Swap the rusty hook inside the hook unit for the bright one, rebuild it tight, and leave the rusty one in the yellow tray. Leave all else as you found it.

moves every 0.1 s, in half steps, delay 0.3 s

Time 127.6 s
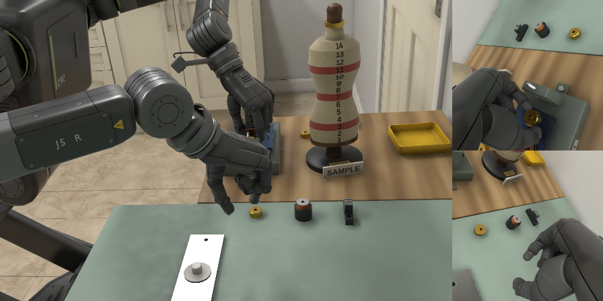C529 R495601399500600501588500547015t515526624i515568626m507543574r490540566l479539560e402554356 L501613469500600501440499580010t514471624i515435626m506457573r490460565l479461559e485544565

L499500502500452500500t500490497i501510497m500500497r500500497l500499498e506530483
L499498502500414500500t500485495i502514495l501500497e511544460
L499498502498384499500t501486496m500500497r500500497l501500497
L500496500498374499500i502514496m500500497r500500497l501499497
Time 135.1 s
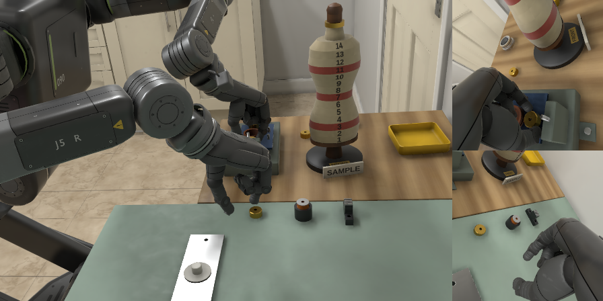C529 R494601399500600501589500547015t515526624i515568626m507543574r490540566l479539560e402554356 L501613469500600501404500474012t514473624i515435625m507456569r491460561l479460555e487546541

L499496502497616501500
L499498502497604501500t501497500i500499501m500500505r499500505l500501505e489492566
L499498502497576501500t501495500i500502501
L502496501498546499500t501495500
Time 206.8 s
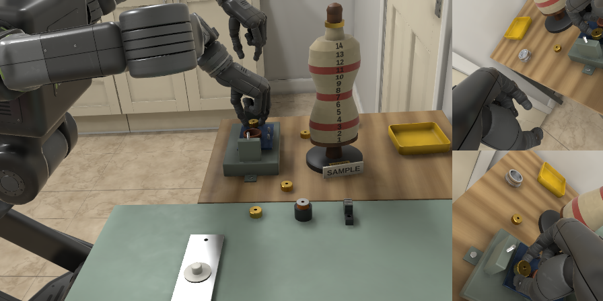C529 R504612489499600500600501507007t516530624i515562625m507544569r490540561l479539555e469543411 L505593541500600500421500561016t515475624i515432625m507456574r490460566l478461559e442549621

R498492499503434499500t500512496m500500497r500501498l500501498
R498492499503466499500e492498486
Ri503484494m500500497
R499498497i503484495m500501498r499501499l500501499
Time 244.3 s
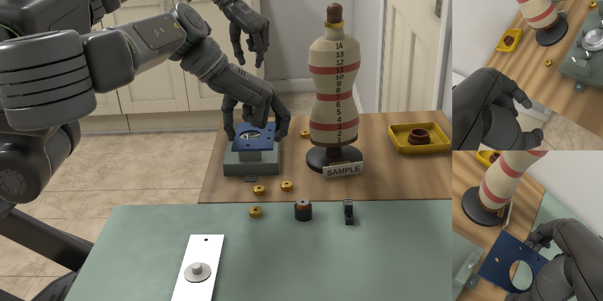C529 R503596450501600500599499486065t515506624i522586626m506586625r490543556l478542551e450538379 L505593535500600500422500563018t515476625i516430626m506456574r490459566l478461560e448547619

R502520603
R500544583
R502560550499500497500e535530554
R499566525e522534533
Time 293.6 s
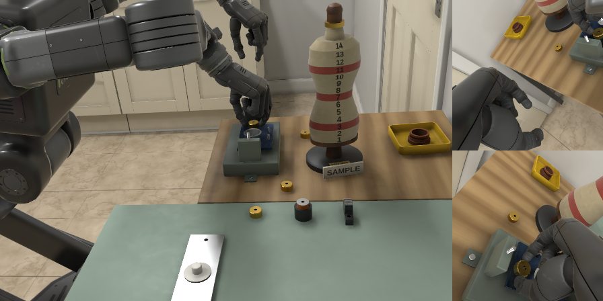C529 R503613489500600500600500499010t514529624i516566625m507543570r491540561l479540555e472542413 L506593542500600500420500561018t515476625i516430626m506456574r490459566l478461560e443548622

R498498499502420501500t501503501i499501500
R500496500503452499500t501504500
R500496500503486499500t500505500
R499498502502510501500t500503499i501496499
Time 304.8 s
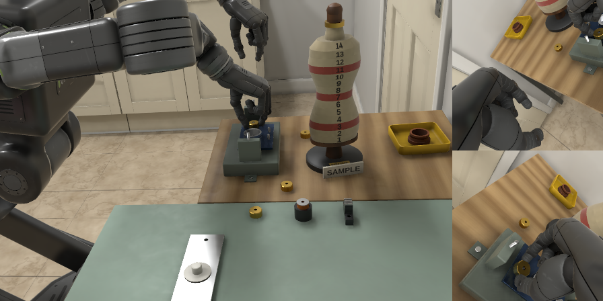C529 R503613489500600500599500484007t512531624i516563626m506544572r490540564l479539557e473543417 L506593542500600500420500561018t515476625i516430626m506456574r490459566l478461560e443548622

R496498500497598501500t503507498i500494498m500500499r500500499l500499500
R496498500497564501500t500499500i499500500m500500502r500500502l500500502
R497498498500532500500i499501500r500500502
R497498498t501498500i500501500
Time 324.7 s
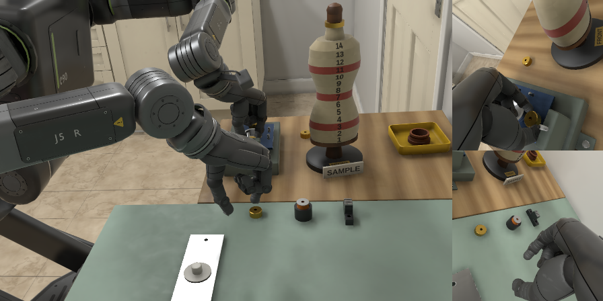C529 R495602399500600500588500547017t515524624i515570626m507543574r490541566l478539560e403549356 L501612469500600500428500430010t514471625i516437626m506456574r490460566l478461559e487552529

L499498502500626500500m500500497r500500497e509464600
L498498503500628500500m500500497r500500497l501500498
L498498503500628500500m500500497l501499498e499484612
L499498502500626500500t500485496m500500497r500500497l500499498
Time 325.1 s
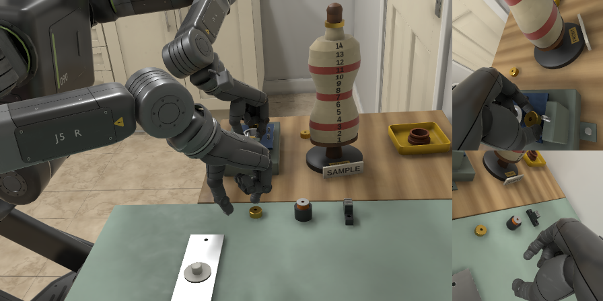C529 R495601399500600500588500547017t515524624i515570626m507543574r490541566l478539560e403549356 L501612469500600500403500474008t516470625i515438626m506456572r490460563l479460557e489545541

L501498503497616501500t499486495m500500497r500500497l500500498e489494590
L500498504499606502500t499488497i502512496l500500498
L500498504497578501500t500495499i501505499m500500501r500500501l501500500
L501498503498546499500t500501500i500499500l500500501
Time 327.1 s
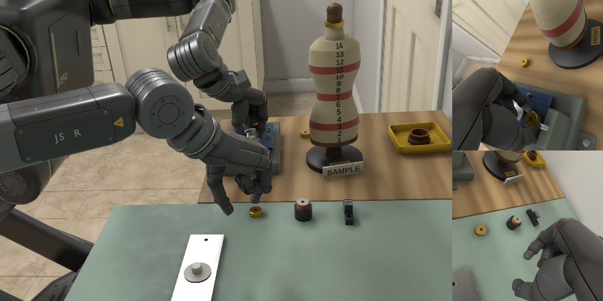C529 R495602399500600500588500547017t515524624i515570626m507543574r490541566l478539560e403549356 L501612469500600500428500431010t515471625i515437626m507456574r490460566l479461559e487553529

L498498503500618500500t502484495i503516494l501500497
L498498503500626500500t501484495m500500497r500500497
L498498503500630500500m500500497r500500497l501499498
L499498502500630500500m500500497l500500498
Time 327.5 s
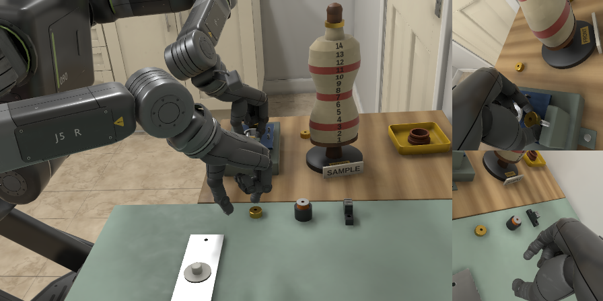C529 R495602399500600500588500547017t515524624i515570626m507543574r490541566l478539560e403549356 L501612469500600500408500460008t516470625i515438626m507456572r490460564l479461558e488546538

L498496503500626500500m500500497r500500497l500500498
L500496504499618502500i502515495m500500497r500500497l500500498e488494587
L500498504497598501500t499491498i501509498m500500499r500500499
L501496503497566501500t500499500i500502500m500500501r500500501l500500501
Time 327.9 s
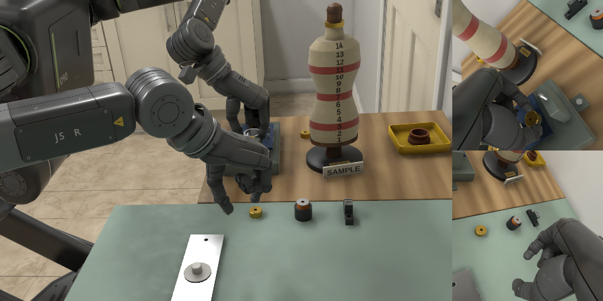C529 R495601399500600500588500547017t515524624i515570626m507543574r490541566l478539560e403549356 L501612469500600501409499541008t516470624i516438625m507456569r491460561l479460555e488545558

L501496503498536499500t500501500i501500500m500500502
Lt499502500i500500499
Lt499502500i500499499r500500501
L499498502499500502500t500503500i500498500
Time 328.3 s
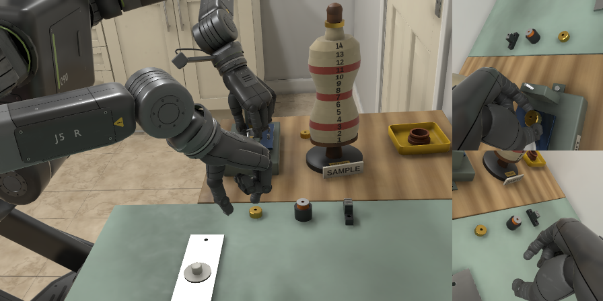C529 R495602399500600500588500547017t515524624i515570626m507543574r490541566l478539560e403550356 L501612469500600501445499584009t517470625i515436626m507456568r491460560l479460554e487544567

L499498502i500498500
Lt500501500
hold
L499498502500494500500
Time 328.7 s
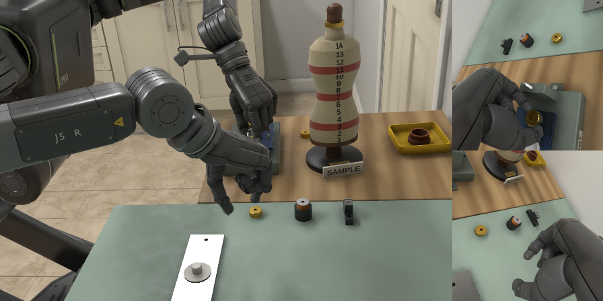C529 R495602399500600500588500547017t515524624i515570626m507543574r490541566l478539560e403550356 L501612469500600500448500586013t516473625i516435626m507456569r491460561l479460555e487544567

L499498502500484500500i500498500
L497500501500454500500
L497498501500418500500m500500502r500500501l500500501
L497498501501390498500t499500500m500501503r500500502l500500502
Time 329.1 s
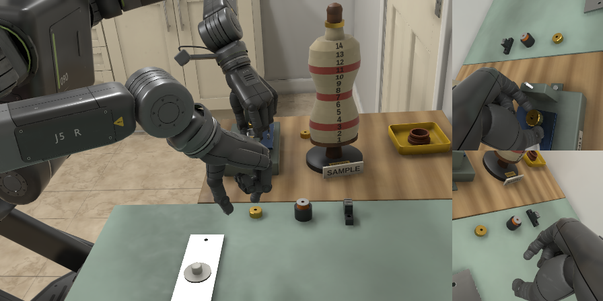C529 R495602399500600500588500547017t515524624i515570626m507543574r490541566l478539560e403550356 L501612469500600500445499583014t517474625i516434625m507456569r491460561l479460555e487544567

L500496500501376498500i499500500m500501504r499500503
L500496500501372498500r499500503l500500502e507512387
L499498502501370498500m499500502l500500502
L499496502501372498500m499500502
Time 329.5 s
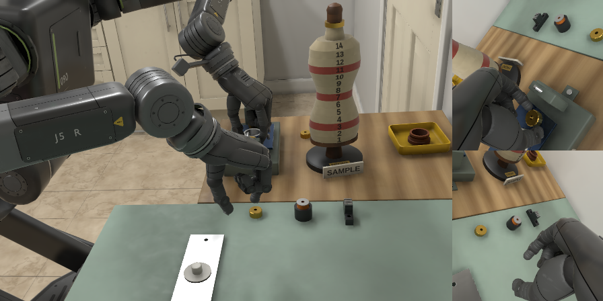C529 R495602399500600500588500547017t515524624i515570626m507543574r490541566l478539560e403550356 L501612469499600500407499536014t516474625i516433625m507457571r491460563l478460557e489547556

L498500503501370498500t499499500r500499501l501501502
L498498503500394500500t499494500i500505500
L496498502502432501500
L496498502502474501500t500494500i500506500
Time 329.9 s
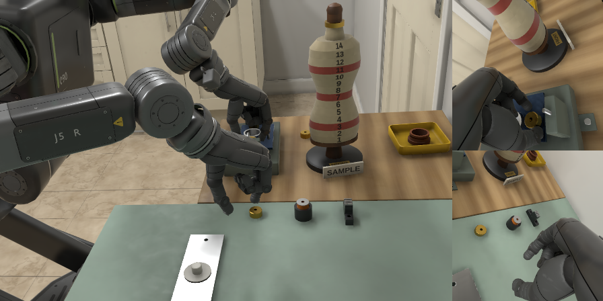C529 R495602399500600500588500547017t515524624i515570626m507543574r490541566l478539560e403549356 L501612469500600499411500454014t515474625i515433625m506457574r490460565l478461559e488552535

L498498503501502498500t501500500i501506500
L501498503500540500500t501494498i501505498e505466522
L501498503500584500500t501488496i501510496m500500497r500500497l500499498e509446553
L499498502500616500500t501482495i502514495l501500497
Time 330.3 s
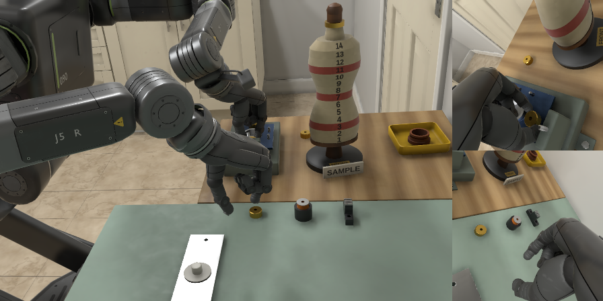C529 R495602399500600500588500547017t515524624i515570626m507543574r490541566l478539560e403549356 L501612469500600500427500431009t514471625i515437626m506457574r490460566l479461560e487556530

L498498503500628500500i502513496m500500497r500500497l501500497
L498498503500628500500m500500497r500500497l501500497
L500498504500630500500t500484495m500500497r500500497
L500498504498624499500m500500497r500500497l500500498
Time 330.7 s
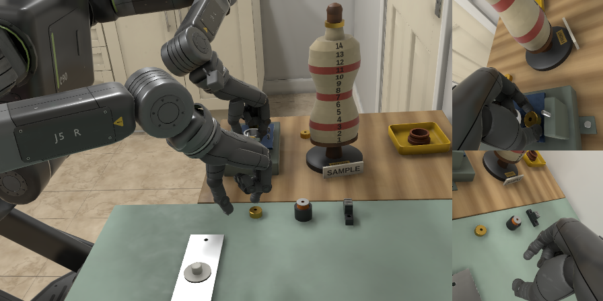C529 R495601399500600501588500547017t515524624i515570626m507543574r490541566l478539560e403549356 L501612469500600500401500487008t516470625i515438625m506457572r490460563l479461557e489548543

L500498504498618499500m500500497r500500497l500500498e488494591
L500498504498602499500t499490497i501509497m500500499r500500499
L501496503498572499500t499498500i500503500m500500501r500500501l500500501
L502496504497538501500t500501500i500500499
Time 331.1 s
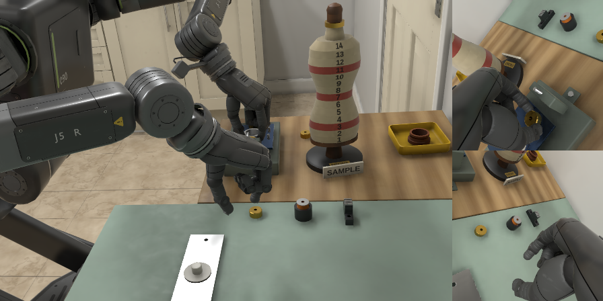C529 R495602400500600500588500547017t515524624i515570626m507543574r490541566l478539560e403549356 L501612469500600501422499563007t516469624i515437625m506456568r490460560l479461554e488547562

L502498504499508502500t500502500i500499500
L501498503500480500500t499502500i500499500
L499498502500440500500t499503500i500498500
L498498499500406500500
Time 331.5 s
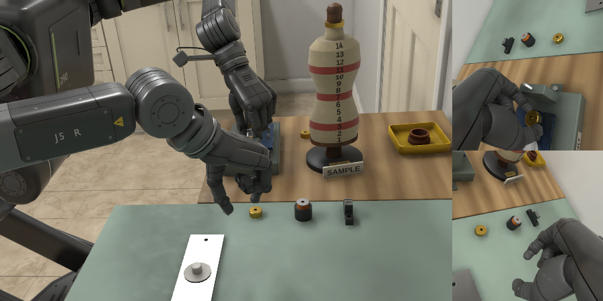C529 R495602399500600500588500547017t515524624i515570626m507543574r490541566l478539560e403549356 L501612469500600500447500585010t517471625i515436625m506456569r490460561l479461555e487546567

L498498499500382500500
L498498499500372500500m500500501r500500501l501500501
L499496502499370497500m500500502r500500502l500500502e506516384
L499498502501370498500t500499500m500501503
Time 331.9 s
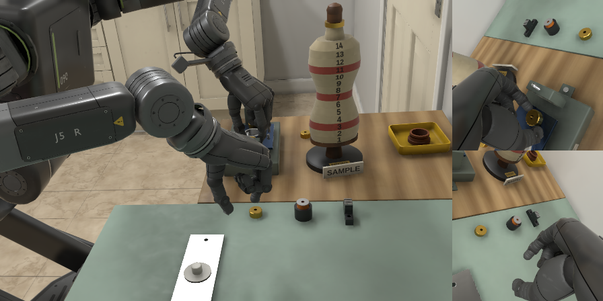C529 R495601400500600500588500547017t515524624i515570626m507543574r490541566l478539560e403549356 L501612469499600500412499548014t516474625i515434625m506456569r490460561l479461555e488548559

L499496502501370498500m500501503r500500502l500500502e489502380
L497498501502376501500t499495500i500503500m500500503r500500503l500500503e485502392
L496496502503408499500t499493499i500505500
L496500502502448501500
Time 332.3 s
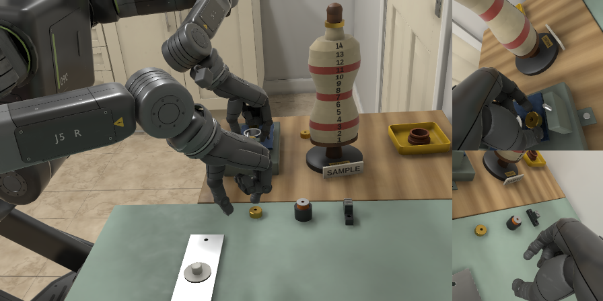C529 R495602399500600500588500547017t515524624i515570626m507543574r490541566l478539560e403549356 L501612469499600499406499466014t516474625i515433625m506457572r490460563l478461557e489552539

L498498503500486500500t500500499
L500498504500514500500t501494498i501505498l501500500
L501498503500558500500t502488497i501510497m500500497r500499498l501500497e505468534
L499498502500598500500t502483496i502513496r500500497
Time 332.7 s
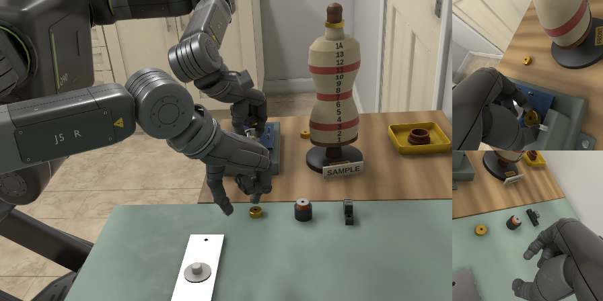C529 R495602399500600500588500547017t515524624i515570626m507543574r490541566l478539560e403549356 L501612469500600500428500431009t514471625i515436626m506457574r490460566l478461560e487552529

L499496502500624500500m500500497e510456591
L498498503500630500500m500500497r500500497l501500497
L501496503500630500500i502513496m500500497r500500497e501478612
L501496503498628499500m500500497
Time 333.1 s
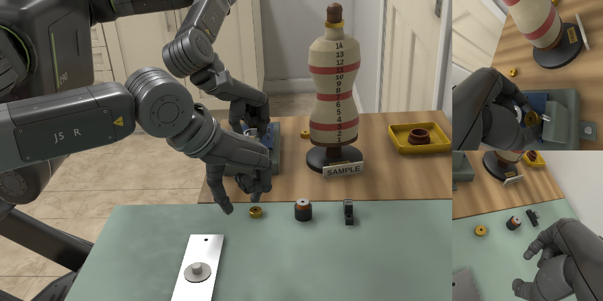C529 R494601399500600500588500547017t515524624i515570626m507543574r490541566l478539560e403549356 L501612469499600500403499475008t516470624i515438625m506457571r490460563l479461557e489547539

L501498503498624499500m500500497r500500497l500500498e490490600
L500498504498616499500t499486495i502512496
L501496503498592499500t499493498i501506498m500500499r500500499
L501496503497560501500t500501500i500501500m500500502r500500502l500500501
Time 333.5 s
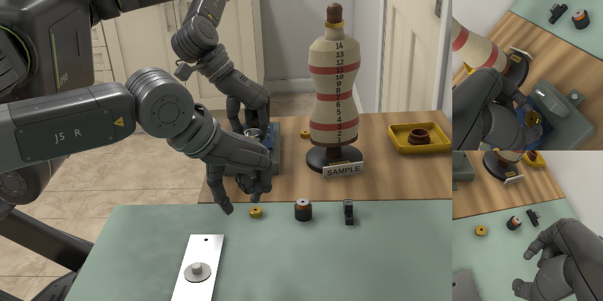C529 R495602400500600500588500547017t515524624i515570626m507543574r490541566l478539560e403549356 L501612469500600501416499554008t517470625i515438625m507456567r491460560l479461554e488544559

L502496501497524501500t500502500i500499500m500500502r500500502
L501498503498498499500t500502500i500499500
L499498502500462500500t499502500i500498500
L497498501500424500500t499502500
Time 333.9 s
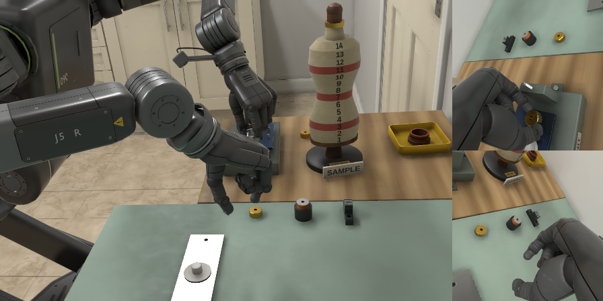C529 R495602399500600500588500547017t515524624i515570626m507543574r490541566l478539560e403550356 L501612469500600501447499585010t517471625i515436626m507457568r491460560l479461554e487543566

L497498501500394500500
L498498499498378499500m500500502r500500502l500500502
L498498499498374499500t499500500l500500504e508510392
L499498502501372498500i500499500m500500502
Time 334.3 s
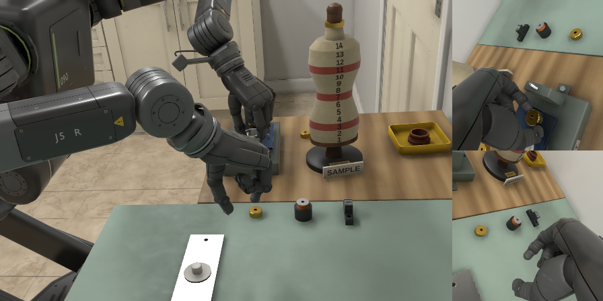C529 R495601400500600500588500547017t515524624i515570626m507543574r490541566l478539560e403550356 L501612469499600501418499557013t516473625i515434626m507456568r491460561l479461554e488545561

L499496502503370499500m500500502r499500502l500500502
L498498503503370499500m500500502l500500501
L496498502500386500500t499494500i500506500m499500504r499500503l500500501
L496498502502424501500i500506500
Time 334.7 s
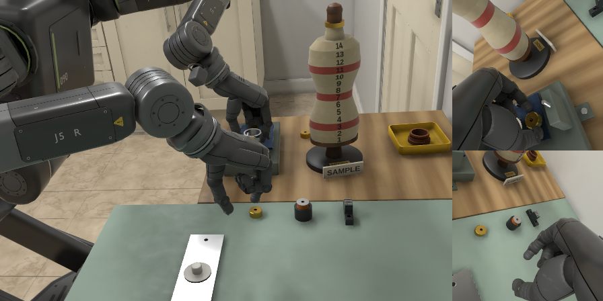C529 R495602399500600500588500547017t515524624i515570626m507543574r490541566l478539560e403549356 L501612469500600500402499479014t515474625i515433626m507457571r491460563l479461558e489548541

L496498502502462501500t500494500i500506500
Lt501497499i500503499
Lt502491497i501508497m500500499r500499499l501500499
Lt502486495i502513495m500500497r500500497l501500497
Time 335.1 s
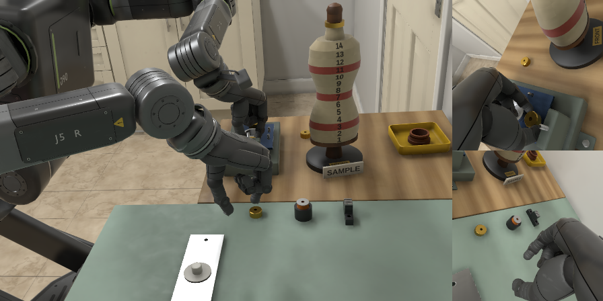C529 R495602399500600500588500547017t515524624i515570626m507543574r490541566l478539560e403549356 L501612469499600500428500430009t514471625i515437626m506457574r490460566l478461559e487554529

Lt502484495i502515495
Lm500500497r500500497
L499498502500506500500i502514496m500500497r500500497l501499498
L499498502498518499500m500500497l501499498
L499496502498556499500m500500497r500500497l500500498e506460532
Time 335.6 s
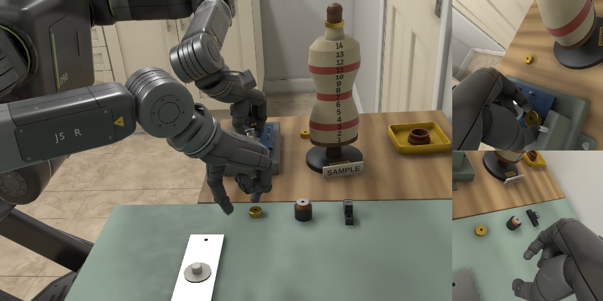C529 R495602399500600500588500547017t515524624i515570626m507543574r490541566l478539560e403549356 L501612469499600500429500429008t515470624i515438625m506456572r490460563l479461557e487554529

L501498503500594500500m500500497r500499497l500500498e509442562
L501498503500620500500e511458589
L499498502500628500500m500500497r500499498l500499498
L499498502500630500500
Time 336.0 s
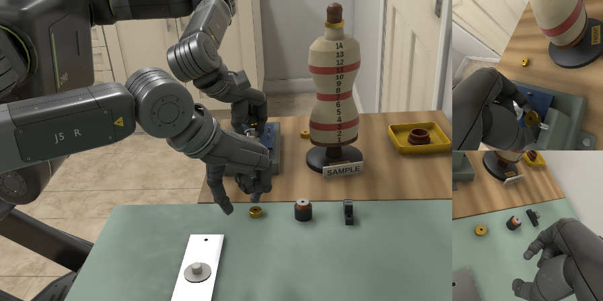C529 R495602399500600500588500547017t515524624i515570626m507543574r490541566l478539560e403549356 L501612469500600500416500446008t515470624i515438626m506456568r490460560l479460554e488548535

L499498502500630500500m500500497r500499498l500499498e496492613
L498498503497624501500
L498498503497616501500
L500498504497592501500t499492498i501507498e489492556
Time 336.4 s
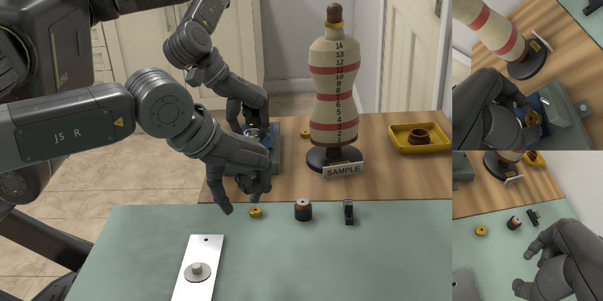C529 R495602400500600500588500547017t515524624i515570626m507543574r490541566l478539560e403549356 L501612469500600501403499525008t516470624i515438625m506456565r490459558l478459552e489546555

L501498503498562499500t500501500i500501500m500500501r500500501l500500501
Lt500502500i500499500
L499498502500500500500t499502500
L499498502499466502500t499502500i500499500e504514486
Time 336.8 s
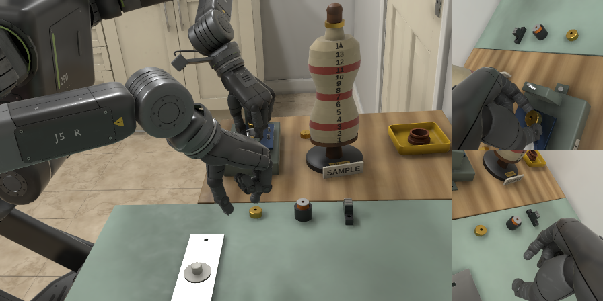C529 R495601400500600500588500547017t515524624i515570626m507543574r490541566l478539560e403549356 L501612469500600501441499581008t516470624i515437626m506456564r490459556l478459551e487544566

L499498502499428502500t500502500i500498500
L499498502500396500500t500502500i500498499
L500498500500378500500t500501500
L498496499501372498500i500498500m500500502r500500502l500500501e510512389
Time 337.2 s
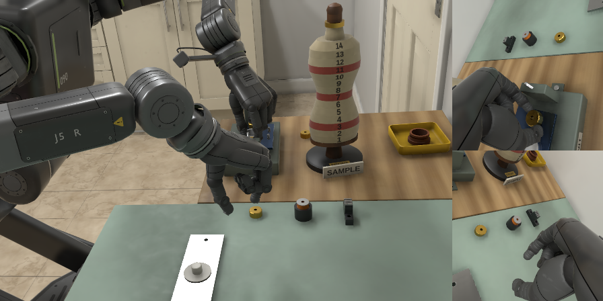C529 R495602399500600500588500547017t515524624i515570626m507543574r490541566l478539560e403549356 L501612469500600501437499578012t516473624i515436626m506456565r490459557l478459552e487546565

L499498502501370498500t499499500i500499500r500502503
L499496502501370498500m500500507r500501506l501502504e496518382
L499498502500370500500l501501503
L497496501501384498500t500495500i500504500m500500507r500500506l501502506
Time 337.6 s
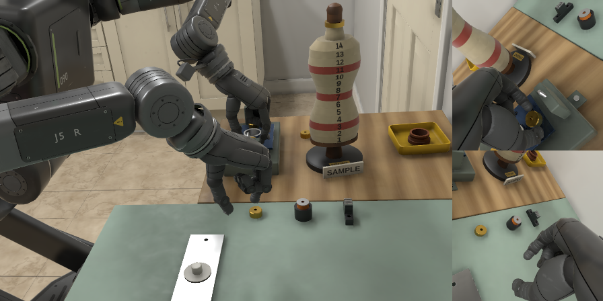C529 R495602399500600500588500547017t515524624i515570626m507543574r490541566l478539560e403549356 L501612469499600500401499512014t516474624i515433625m506456566r490459558l478459553e489549547

L496500502503420499500t500499500
L496498502503462499500i500504500r500500502
L498498503500494500500i500504500
L499498502500526500500i500505500e503484514
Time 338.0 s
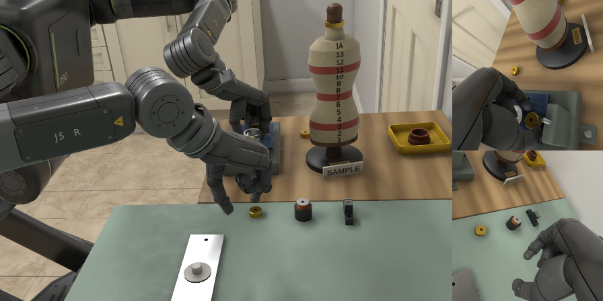C529 R495602399500600500588500547017t515524624i515570626m507543574r490541566l478539560e403549356 L501612469500600500422500438012t515472625i515435625m506457573r490460565l479461558e487555530

L499498502500570500500t501498500i500501500e509458543
L499498502500608500500t501492498i501506498m500500499r500500499l500500499
L498498503500626500500t500490498i501507497m500500497r500500497l501500497
L498498503500630500500t499490497i501509497
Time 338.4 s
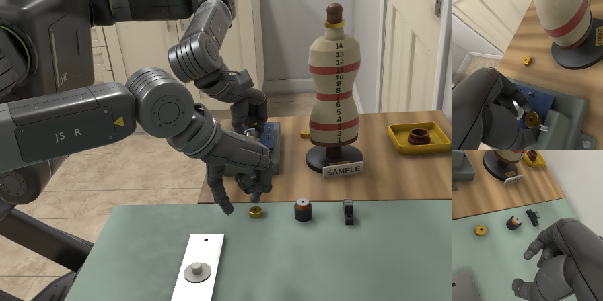C529 R495602400500600500588500547017t515524624i515570626m507543574r490541566l478539560e403549356 L501612469500600500421500438011t515473625i515438626m506456574r490460566l479461559e488552532

L498498503500628500500t498490497i501510497m500500497r500500497
L500498504500626500500t499488497i502511497m500500497r500500497l501500497
L500496504500618500500t498488497i502512496m500500497r500500497e489492594
L500498504499610502500t499490497i502511496l500500498
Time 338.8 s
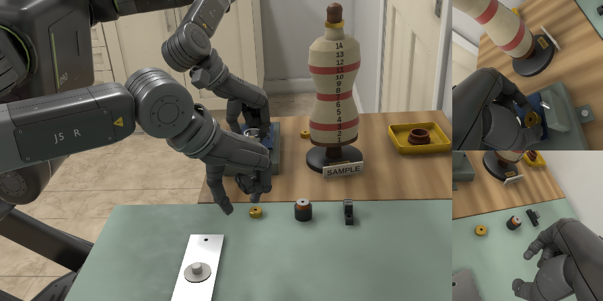C529 R495602399500600501588500547017t515524624i515570626m507543574r490541566l478539560e403549356 L501613469500600501401500513009t517471624i515438625m506456572r490460563l479461557e489548552

L501496506497580501500t499496499i500504499m500500501r500500501l500500501
L502496504497548501500t500501500i499500500m500500502
L502496504498514499500t500502500i500499500
L502498504500488500500t499503500i500499500r500500501l500500501
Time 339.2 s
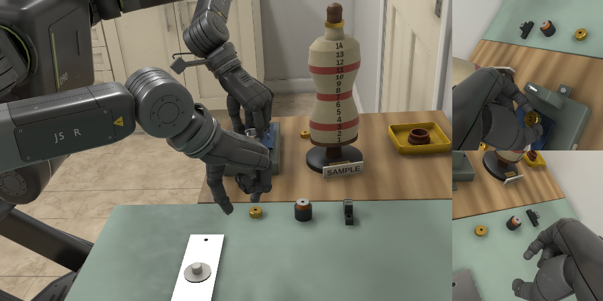C529 R495601399500600500588500547017t515524624i515570626m507543574r490541566l478539560e403549356 L501613469500600501437499578008t517470624i516438625m506456569r491460560l479461554e487547566

L501500503500450500500
L499500502500414500500
L497498501498388499500t500499500
L500496500498376499500e512514401
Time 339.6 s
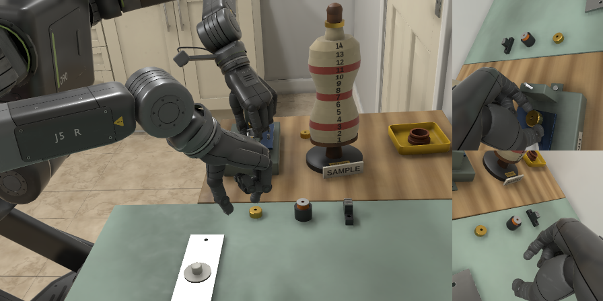C529 R495602400500600500588500547017t515524624i515570626m507543574r490541566l478539560e403549356 L501612469500600501442499582012t517473624i515435625m507456571r491461562l479461556e487547566

L498496499500370500500i500499500
L500496500501368498500m500500501r500500501l500500501e500516378
L496498502503370499500e493508378
L498498503503370499500t498500500i500501500m500500503r499499503l500500503e487502388
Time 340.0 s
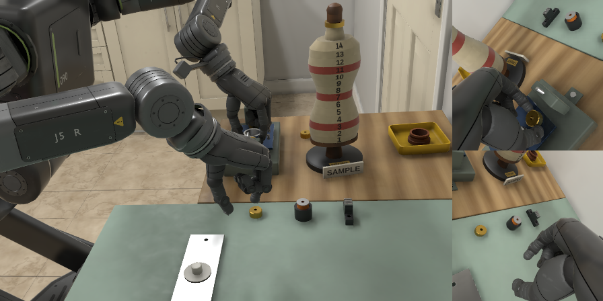C529 R495602399500600500588500547017t515524624i515570626m507543574r490541566l478539560e403549356 L501613469499600500403499524012t517473624i515436625m507456571r491461563l479461556e489550551

L498496503503398499500i500505500
L499496502501436498500
L498498503500476500500i500506500r500500501
L496498502500504500500t501496500i500504499
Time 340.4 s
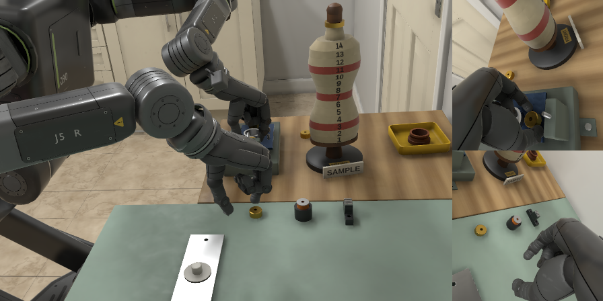C529 R495602399500600500588500547017t515524624i515570626m507543574r490541566l478539560e403549356 L501612469499600500417499445013t516473624i515435626m507456573r490460565l479461558e488552531

L497498501500546500500t502490498i501509497m500500498r500500498l500500498e503466521
L497498501500588500500t502485496i502513495m500500497r500500497l501500497e507442554
L499498502500618500500
L498498503500626500500t500492498i501509497m500500497r500500497l501499497
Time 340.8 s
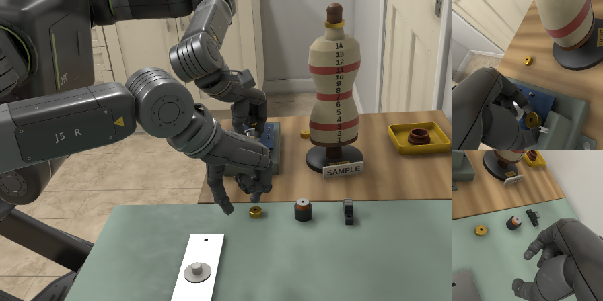C529 R495602400500600500588500547017t515524624i515570626m507543574r490541566l478539560e403549356 L501612469500600500425500433011t515473625i515438626m507456574r490460566l479461559e488552531

L498498503500628500500m500500497r500500497
L498498503500630500500t499491498i502510497m500500497l500500498
L498498503500626500500t499489497i502512496m500500497r500500497l500500498e492498603
L500498504500618500500t498488497i502513496m500500497l500500498
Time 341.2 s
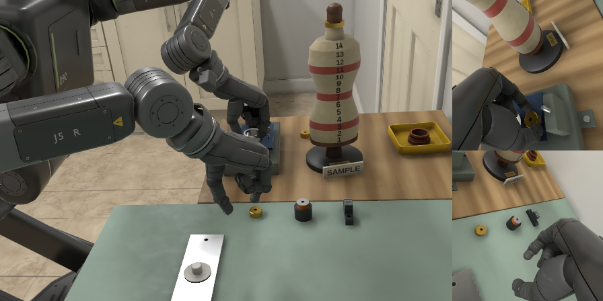C529 R494601399500600500588500547017t515524624i515570626m507543574r490541566l478539560e403549356 L501612469500600500400500500009t517471624i515438625m507456570r490460562l479460556e489544548

L500498504497600501500t499493498i501508497m500500499r500500499
L500498504497568501500t500499500i500502500m500500501r500500501l500500501e492492535
L502498504497536501500t500501500i500499500m500500502
Lt500502500i500499500
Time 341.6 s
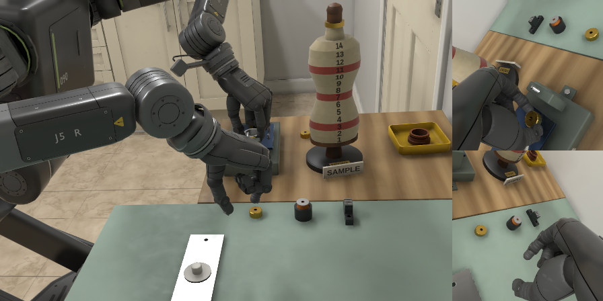C529 R495602399500600500588500547017t515524624i515570626m507543574r490541566l478539560e403549356 L501612469500600502430499571009t517470624i515438625m507456567r490460559l479460553e487544564

L501498503t500503500i500499500r500500501
L499498502500500500500t500503500i500498500
Lt500502500
Lt500499500
